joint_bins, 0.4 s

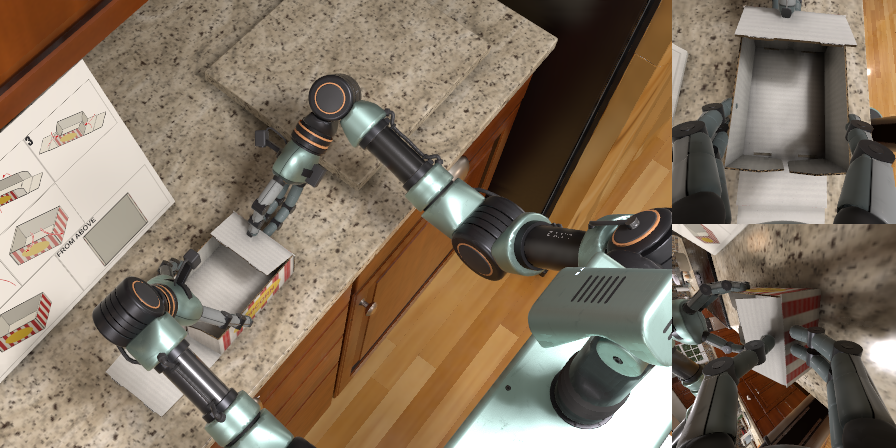R joints 34 5 70 56 -102 98, 582 -100 983, -2 76 -64, 3 -64 -76, 16, tips 0 -19 147, 12 14 146, -12 15 147. L joints 31 -9 79 29 -104 16, 573 37 969, 2 -59 -81, -100 -5 1, 118, tips 0 76 144, 12 -59 148, -12 -61 150. Torso joints 788. Base. Camera 86 456 2425, 25 -39 -89, -77 -63 6

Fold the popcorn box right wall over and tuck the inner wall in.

127 134 122 144 131 124 3 128 130 128 128 128 128 128 127 128 128 128 128 128 128 128 209 128 128 128 128 128 128 128 128 128 128 128 128 128
